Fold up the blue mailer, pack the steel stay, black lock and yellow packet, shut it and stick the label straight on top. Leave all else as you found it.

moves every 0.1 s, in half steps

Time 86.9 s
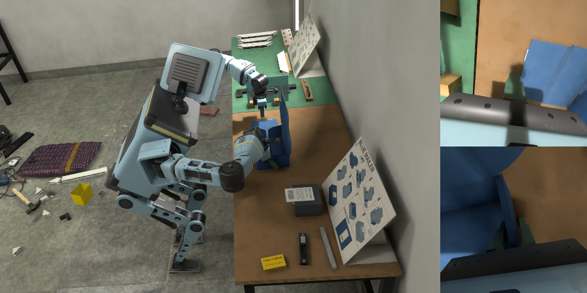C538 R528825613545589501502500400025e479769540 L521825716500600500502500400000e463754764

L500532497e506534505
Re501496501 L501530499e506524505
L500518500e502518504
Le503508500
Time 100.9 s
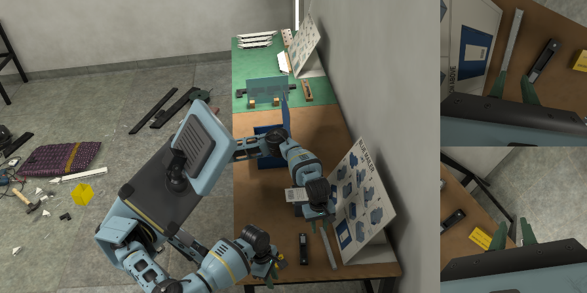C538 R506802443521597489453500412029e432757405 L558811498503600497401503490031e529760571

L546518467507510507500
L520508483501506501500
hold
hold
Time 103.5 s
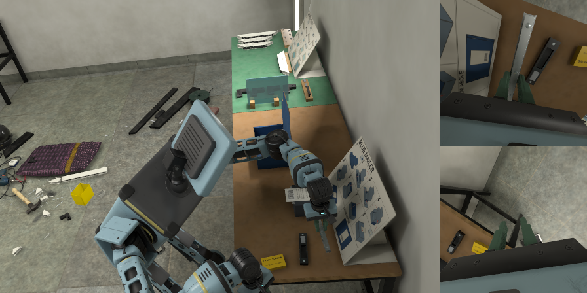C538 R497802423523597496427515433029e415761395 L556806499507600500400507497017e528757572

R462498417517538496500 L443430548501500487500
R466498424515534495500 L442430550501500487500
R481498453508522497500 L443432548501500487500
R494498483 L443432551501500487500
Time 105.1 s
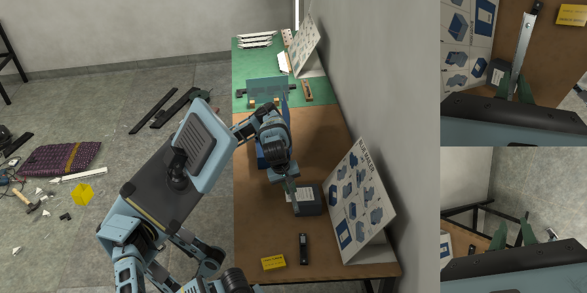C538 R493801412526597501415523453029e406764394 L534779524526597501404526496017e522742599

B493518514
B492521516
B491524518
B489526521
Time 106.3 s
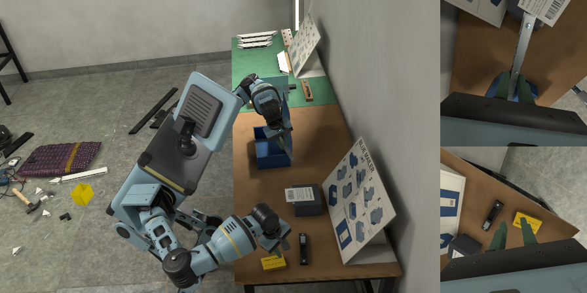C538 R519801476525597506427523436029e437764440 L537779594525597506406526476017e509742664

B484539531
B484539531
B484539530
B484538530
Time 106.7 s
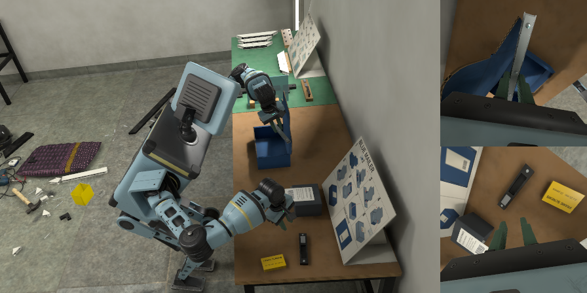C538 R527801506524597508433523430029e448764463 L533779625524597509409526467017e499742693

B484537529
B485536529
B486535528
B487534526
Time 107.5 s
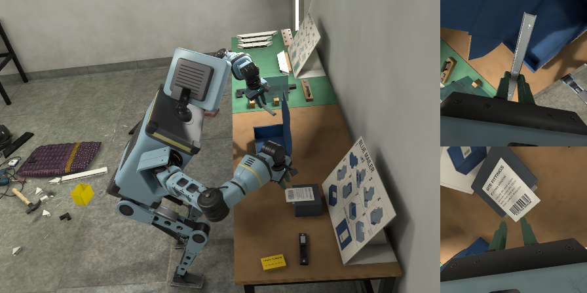C538 R532801558523597512445523420029e462764503 L520779676523597512415526454017e475742738

B491521517
B493518515
B494516512
B495513509
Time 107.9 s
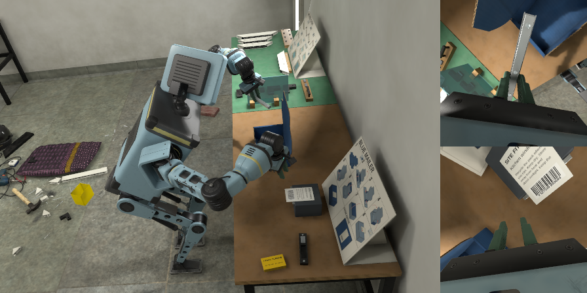C538 R532801573522597513448523417029e464764515 L515779690522597513417526450017e467742750

B497509507
B498506505
hold
hold
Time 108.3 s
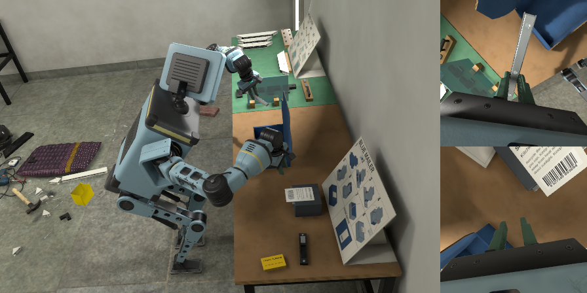C538 R532801578522597513450523417029e465764519 L513779695522597514418526449017e465742754

hold
hold
hold
R505496453497514503530 L501516460497512506500
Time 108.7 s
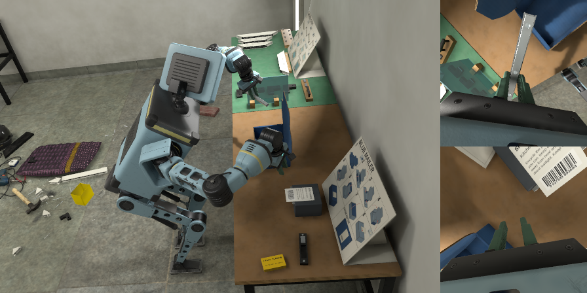C538 R532801578522597513450523417029e465764519 L513779695522597514418526449017e465742754

R511494405496528504500 L502534418498524511500
R513498385496534504500 L502542399498530514500
R511502386495536506500 L502540399496530513500e542510438
R509506389492540506500 L502540405494530513500e539512436
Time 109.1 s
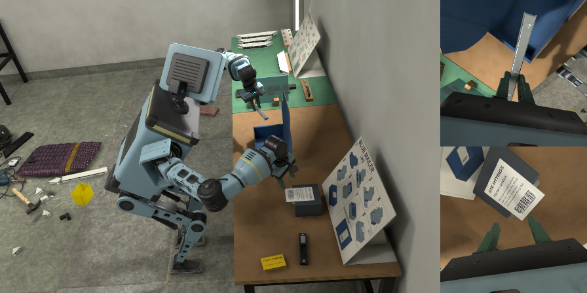C538 R535800559521598507433519428059e460765514 L513786678516598509409518463017e475744741

R509512389490544508500 L501538406495530512500e538518434
R508518386490546508500 L501540404496530513500e537522426
R507522388490546508500 L504540404496530513500e534526423
R506522389492548506500 L502540405495528514500e530528422
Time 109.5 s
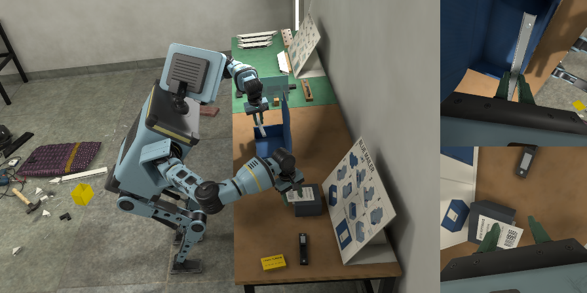C538 R537804532515599493411510456059e457766512 L514796655506600503401506487017e483749725

R506522389490548508500 L501536412495526512500e524526422
R506522389490548508500 L500522443497518506500
R504522391490548508500
R503518395490548508500 L500498500
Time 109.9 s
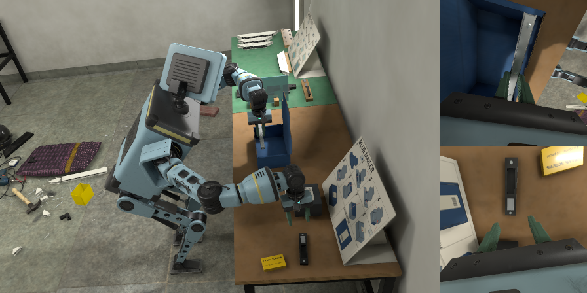C538 R539809508505599484400503491059e460767514 L514801643500600501400500500017e486753714

R505516402492544506500
R504512436493528505500
R502506477496510502500
R503500500
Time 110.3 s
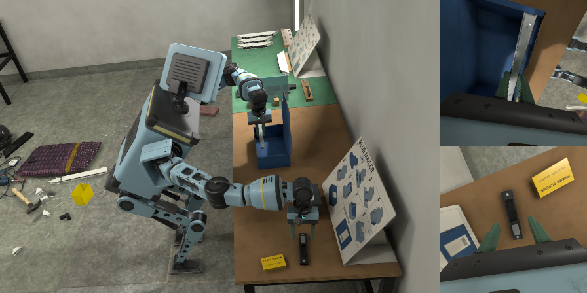C538 R539811494497598480401499513059e466767519 L514801643500600500400500500017e486753715

hold
L500500500499500501500
R500504500 L500504500
R501526501 L501532499
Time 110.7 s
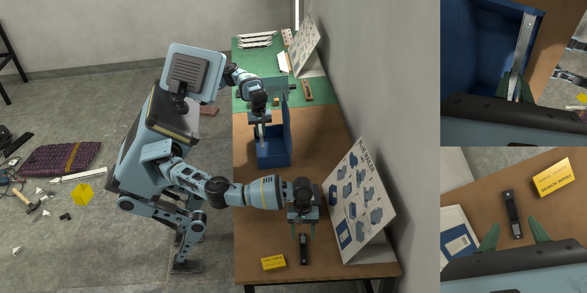C538 R540811494497598479401500512059e466767519 L514801643500600500400500500017e486753715

R503554503 L503566497
R503558503 L501586499e509536502
R503544503500498500500e494510497 L500584500
R500532503 L500568500
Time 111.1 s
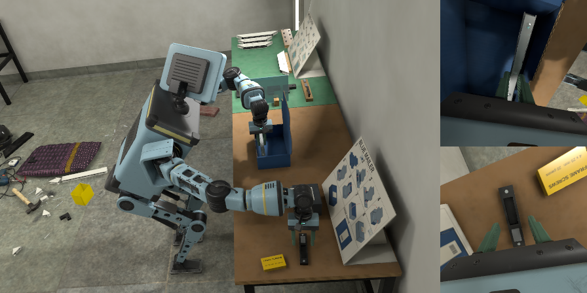C538 R540822494497598479401500512059e466771518 L515817643500600500400500500017e488760715

R500528503 L500550500
R500522500 L500540500
L500532500
L500518500
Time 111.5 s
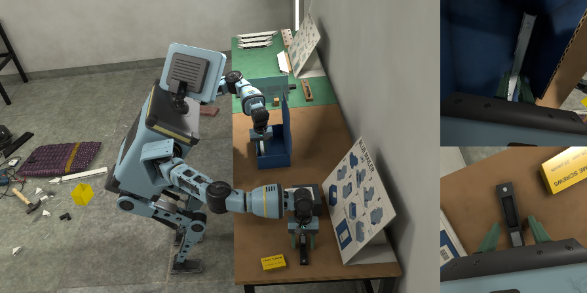C538 R540827495497598479401500512059e466772518 L515827643500600500400500500017e489766715

hold
hold
R500500500500500500460 L500500500500500500510
R500500500500500500460 L500500500500500500507
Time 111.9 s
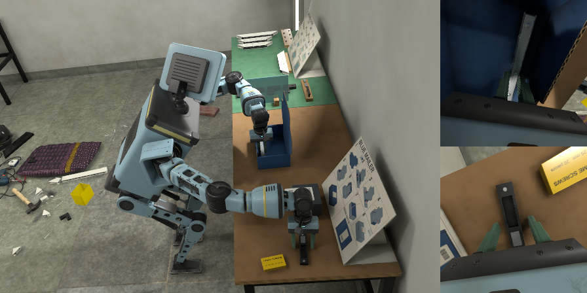C538 R540826495497598479401500512054e466772518 L515828643500600500400500500022e489766715

R500500500500500500460
R500500500500500500461
hold
hold
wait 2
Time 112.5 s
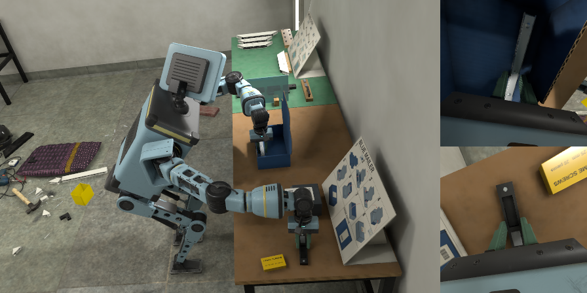C538 R540826495497598479401500512029e466772518 L514828643500600500400500500024e489766715

R497458503 L500452500
R493420510 L500406500
R473424532 L503388500e491442495
R453456552500498500500 L506396500e489446488
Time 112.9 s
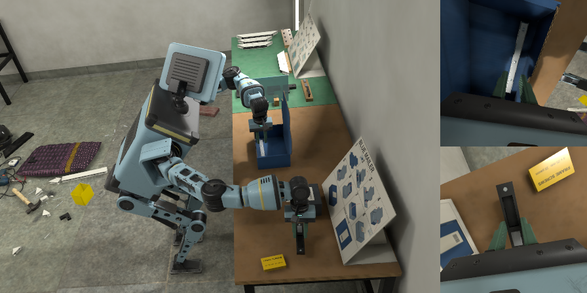C538 R536813499498598479401500511029e463767516 L515809643500600500400500500024e488759715

R445482569500496500500 L522400493e490450475
R445494582501496501500 L539404490500498500516
R455494591 L547408508499488499500
R467488597501496501500 L543418533497472497500
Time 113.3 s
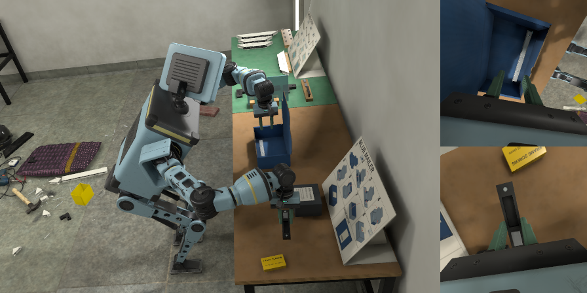C538 R525811516499598478400501509029e453767508 L523789643500600499400500494041e486749710

R477482603501496501500 L529428564496458496500
R484480604501496501500 L510440587494448495500e477468576
R487480604501496501500 L499448599494444495500e469468591
R487478604501496501500e528480523 L497450602493442496500e465472590
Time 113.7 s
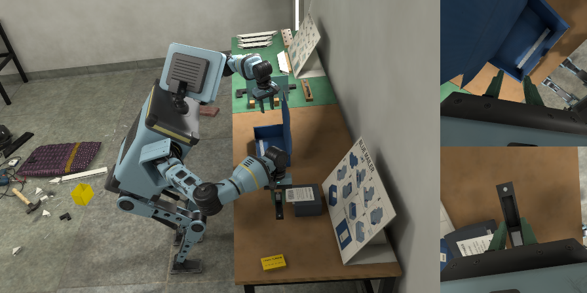C538 R521807539499598479400500505029e456766511 L525776662505600495410503456040e481742723

R487478604501496501500 L496452599493442496500
R487478601501496501500 L496450599493442496500
R487480601500496500500 L496448599493444496500
R488478603501496499500e537468542 L495448601493444496500
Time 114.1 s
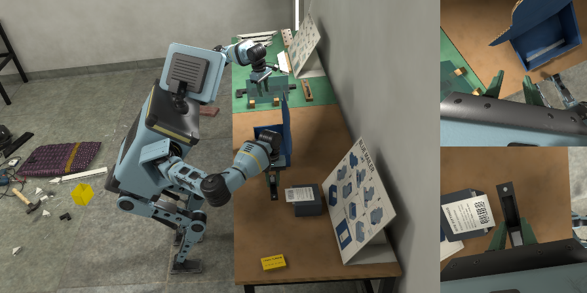C538 R518802560500598479400500502029e463762517 L524765683511599493437502422040e472739740

R487478601501496501500e535460545 L495450601494442495500
R487478601501496501500e536466549 L496452599494444495500
R495486604e546474563 L499466567497462497500
R507494606
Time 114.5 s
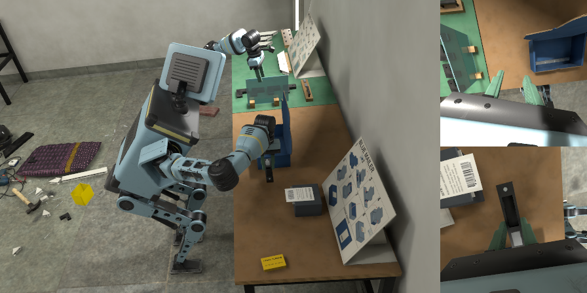C538 R516798580500598479400500500029e472755529 L523756700517598494465500406040e464736751

R514500607 L501500501500498500500
R514502607
R512500608
R512500608
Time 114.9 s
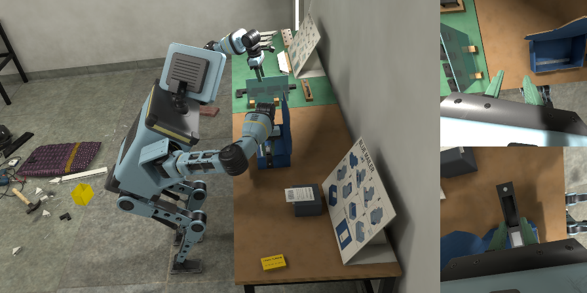C538 R519799606499598479400499500029e482753547 L523756700517598494466500406040e464736751

R514500607e529486596
R514500607500500497500e522486598
R514498607e518496600
R512500608
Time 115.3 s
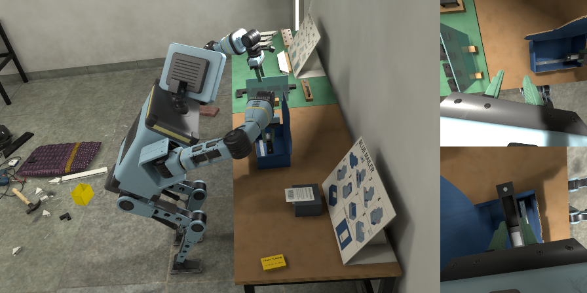C538 R521799629500598479400500500029e487751569 L523756700517598494466500406040e464736751

R514500607
R512498603
R508500572
R503500527
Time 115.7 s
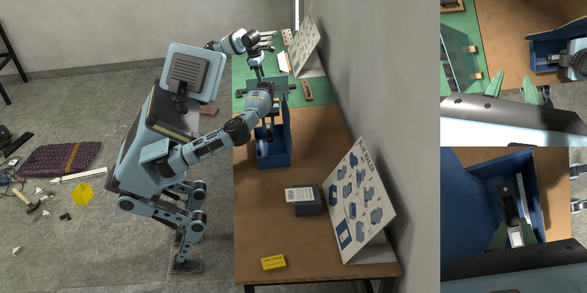C538 R523799647500598479400500500029e488753591 L523756701517598494466500406040e464737751

R501500501
hold
R500502500
R501530501
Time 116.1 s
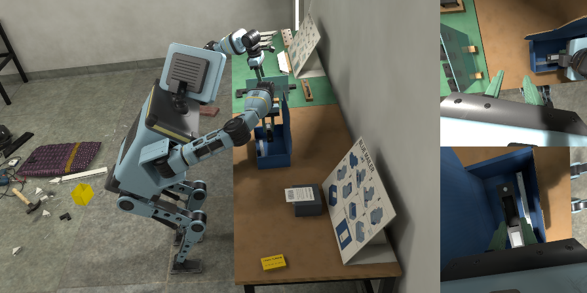C538 R523799647500598479400500500029e488753591 L523756700517598494466500406040e464737751

R503566503500498500500
R503586500
R500586500
R500570500
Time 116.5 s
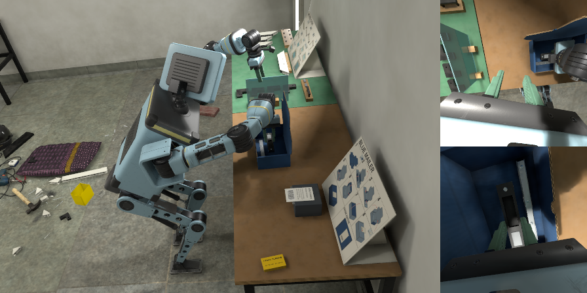C538 R524817647500598479400500500029e490761590 L523756700517598494466500406040e464737751

R500552500
R500540500
R500534500500500500510
R500522500500500500507
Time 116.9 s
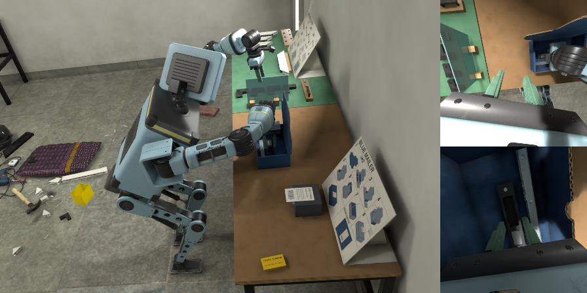C538 R524825647500598479400500500040e490766589 L523756700517598494466500406040e464737751

hold
hold
R500496500
R500462500
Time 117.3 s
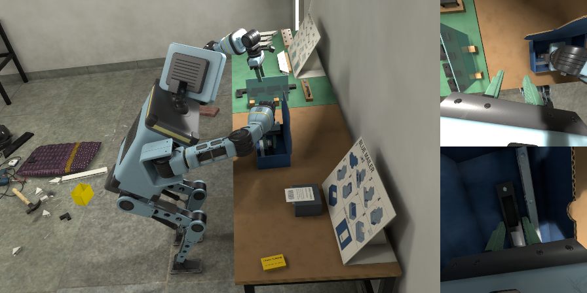C538 R524825647500598479400500499036e491767589 L523756700517598494466500406040e464737751

R500418500
R500394494
R498392487500500500505
R495418458e491450462
